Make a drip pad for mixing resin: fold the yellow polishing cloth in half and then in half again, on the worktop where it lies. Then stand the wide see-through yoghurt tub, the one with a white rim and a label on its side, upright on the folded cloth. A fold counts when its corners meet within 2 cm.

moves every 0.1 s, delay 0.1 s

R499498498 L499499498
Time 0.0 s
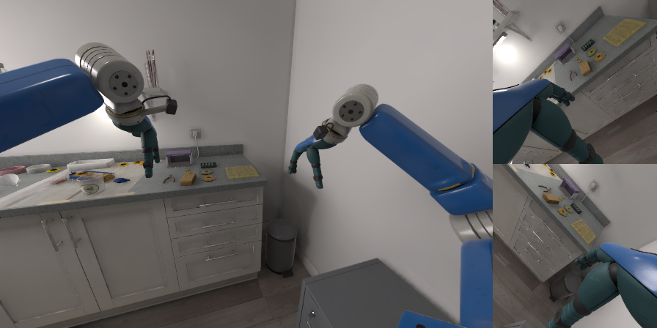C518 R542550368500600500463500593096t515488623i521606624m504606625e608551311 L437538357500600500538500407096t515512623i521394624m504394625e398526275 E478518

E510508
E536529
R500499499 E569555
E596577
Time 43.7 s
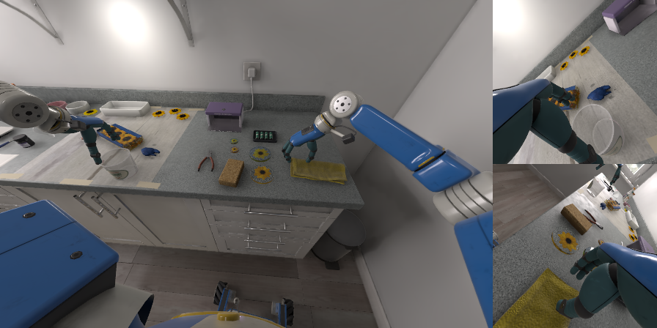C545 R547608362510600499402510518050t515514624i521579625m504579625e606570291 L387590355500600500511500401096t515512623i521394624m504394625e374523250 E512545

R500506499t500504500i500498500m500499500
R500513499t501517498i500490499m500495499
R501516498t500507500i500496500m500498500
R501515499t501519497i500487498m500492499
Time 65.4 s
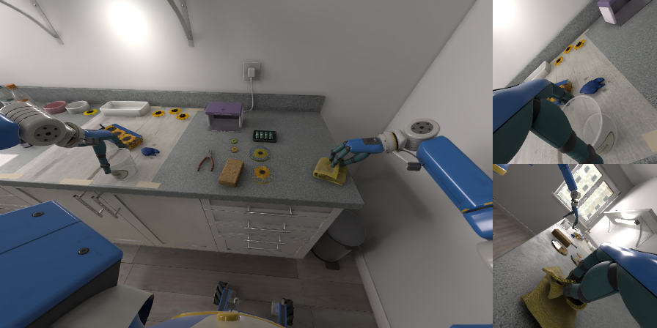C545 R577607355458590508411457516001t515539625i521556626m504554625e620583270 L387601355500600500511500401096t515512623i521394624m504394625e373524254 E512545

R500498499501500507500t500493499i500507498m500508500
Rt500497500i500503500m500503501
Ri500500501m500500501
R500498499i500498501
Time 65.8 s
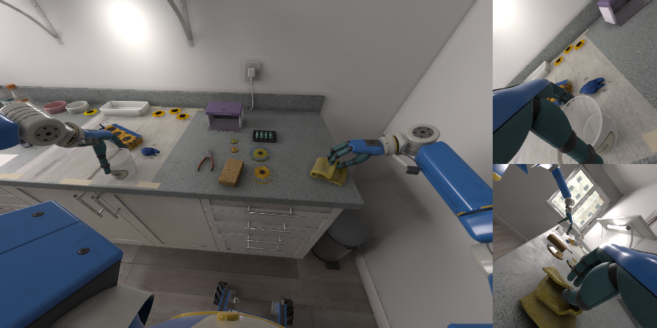C545 R577607355451587509415450516016t515532624i521563625m504563625e619586269 L387601355500600500511500401096t515512623i521394624m504394625e373524254 E512545

Rt500501500
Rm500499500
hold
R500499499t500494500i500506500m500506500
R499501500500500498500
R497502501499500494500
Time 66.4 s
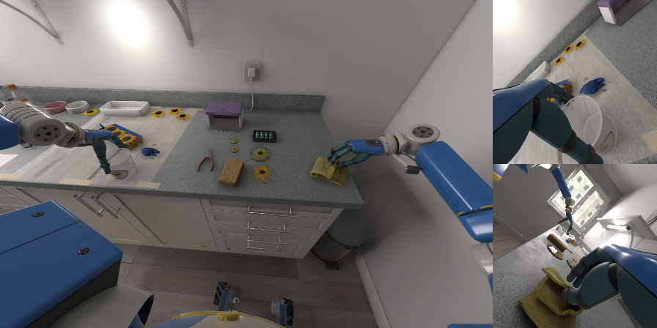C545 R577607355451587509415450516015t515532624i521562625m504562626e619586270 L387601355500600500511500401096t515512623i521394624m504394625e373524254 E512545

R495502500499500491500
R494502500498500489500i500501500
R493502500498500487500e502486506
R495501500498500489500
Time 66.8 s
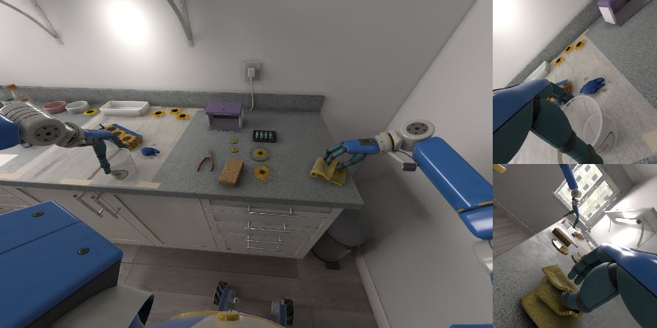C545 R575609355462592507409461517025t515527624i521567625m504568626e619583271 L387601355500600500511500401096t515512623i521394624m504394625e373524254 E512545

R498500499
hold
hold
R499500499499500493500t500504500i500495500m500494500
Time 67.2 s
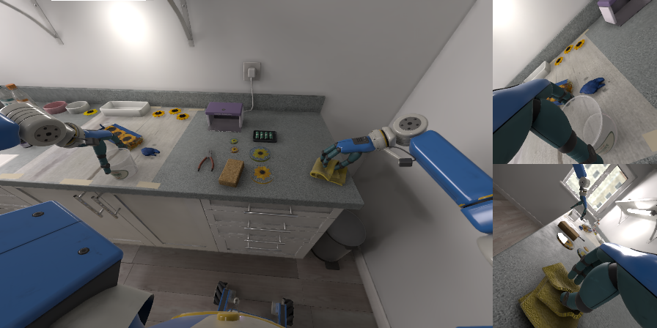C545 R574610355471596505406471517026t515527624i521567625m504568626e620580272 L387601355500600500511500401096t515512623i521394624m504394625e373524254 E512545

R497501500498500488500
R496500500499500490500t500504500i500495500m500494499
R497500499499500495500t500504500i500494500m500494499
R498499499i500495500m500494500
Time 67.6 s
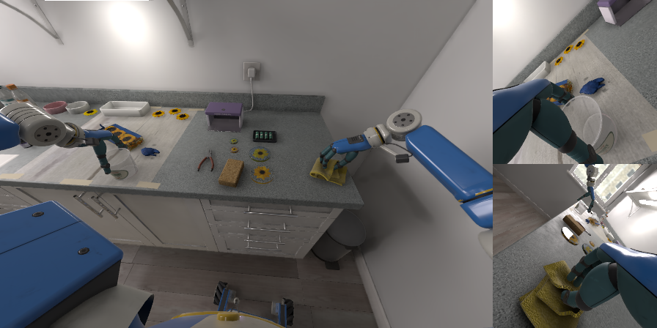C545 R574610356483598504403482518017t515530624i521563625m504562626e620578274 L387601355500600500511500401096t515512623i521394624m504394625e373524254 E512545

R499500499500500502500t500504500i500494500
R499500499501500504500t500504500i500494500m500495500
R498499499501500504500t500504500i500494500m500494500
R498498500501500504500t500504500i500494499
